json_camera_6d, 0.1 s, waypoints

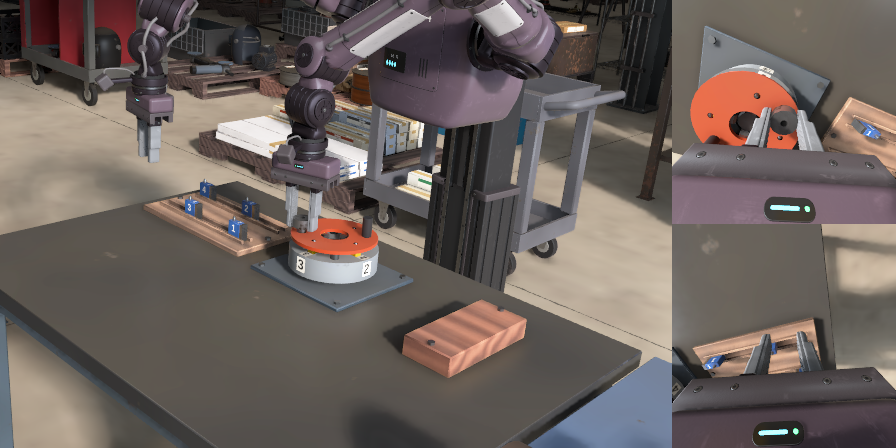R -361 -137 1722, -8 93 36, -59 -33 74, 32. L -59 -5 1559, -8 93 36, -89 -23 40, 31. Base. Camera 660, 8 -93 -36
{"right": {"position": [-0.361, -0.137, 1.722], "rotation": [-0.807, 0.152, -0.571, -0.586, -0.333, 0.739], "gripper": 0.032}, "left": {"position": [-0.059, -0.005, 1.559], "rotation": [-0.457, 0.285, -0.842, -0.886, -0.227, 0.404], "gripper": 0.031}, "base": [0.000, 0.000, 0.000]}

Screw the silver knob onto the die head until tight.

{"right": {"position": [-0.361, -0.137, 1.722], "rotation": [-0.811, 0.149, -0.566, -0.580, -0.336, 0.742], "gripper": 0.032}, "left": {"position": [-0.060, -0.005, 1.560], "rotation": [-0.443, 0.289, -0.848, -0.893, -0.221, 0.391], "gripper": 0.041}, "base": [0.000, 0.000, 0.000]}
